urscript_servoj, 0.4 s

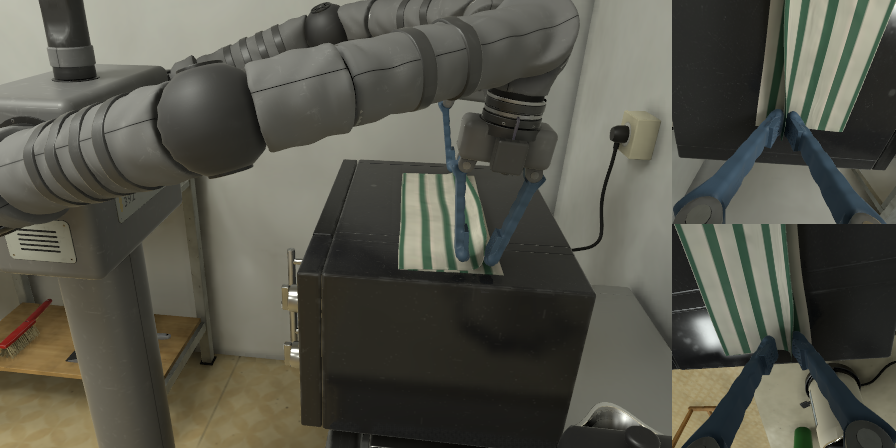R joints 111 21 -101 56 -116 130 -104, 634 -190 1147, -11 0 -99, 99 1 -11, 18. L joints 114 16 -107 55 -106 124 -95, 631 137 1147, -10 0 -100, -99 -2 10, 2. Camera 541 -801 1455, -12 90 -42, 99 14 1
servoj([1.9363, 0.3747, -1.7627, 0.9702, -2.0182, 2.2713, -1.8088]) # right
rq_move(219) # right
servoj([1.9858, 0.2743, -1.8682, 0.9577, -1.8428, 2.1652, -1.6612]) # left
rq_move(252) # left

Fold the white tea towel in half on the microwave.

servoj([1.9884, 0.3508, -1.7951, 0.9224, -2.0094, 2.3252, -1.8695]) # right
rq_move(111) # right
servoj([2.0330, 0.2494, -1.8937, 0.9072, -1.8354, 2.2250, -1.7248]) # left
rq_move(111) # left
